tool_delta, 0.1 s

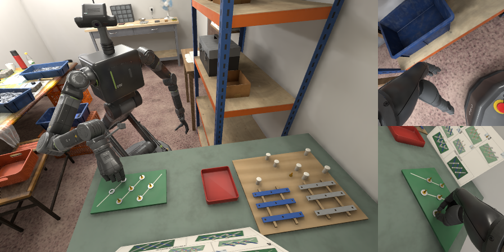R -313 591 400, 0 100 0, 60 0 -80, 0, tips 15 38 124, 16 55 125, 7 43 72, -10 41 64, -21 39 58. L -149 1125 1255, -51 84 -21, -84 -54 -13, 96, tips 15 12 123, 21 -106 124, 4 -106 125, -13 -107 122, -28 -104 102. Base. Camera 1472, -4 65 76, 100 6 0

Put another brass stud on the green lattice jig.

R502500501500500500501t500502499i500498499m500500500r500500500l500500500 L500500500500500500500 B500500500
